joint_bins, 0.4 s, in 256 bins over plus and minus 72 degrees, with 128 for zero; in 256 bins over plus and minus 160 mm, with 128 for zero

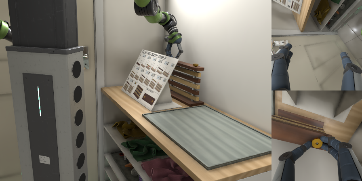R joints 7 41 44 -38 -98 -71, 657 -358 232, 0 0 -100, 45 89 0, 22, tips 0 -21 143, 12 18 146, -12 18 146. L joints -10 -48 111 0 -52 -1, 238 193 118, 75 -13 -64, -63 11 -77, 126, tips 0 75 145, 12 -74 147, -12 -74 147. Torso joints 843. Base. Camera -929 -583 475, 92 27 -28, 29 -96 2

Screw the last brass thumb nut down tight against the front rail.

130 108 161 140 171 51 44 128 128 128 128 128 128 128 128 128 129 128 128 128 128 127 255 128 128 128 128 128 128 128 128 128 128 128 128 128
